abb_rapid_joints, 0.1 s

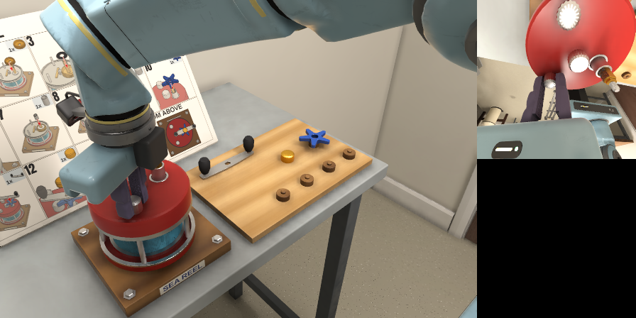R joints -72 51 -55 86 21 79 140, 493 375 131, 0 0 -100, 44 -90 0, 18. Torso joints 473. Camera 137 515 449, 62 -52 -59, -65 -76 -1
MoveAbsJ [-71.9,50.7,-55.5,85.9,21.3,79.3,139.8], vmax, fine, tool0;
g_MoveTo 17.6;
Set_torso [473.0];

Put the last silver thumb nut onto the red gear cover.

MoveAbsJ [-75.8,55.1,-64.7,87.0,26.9,84.8,158.6], vmax, fine, tool0;
g_MoveTo 0.0;
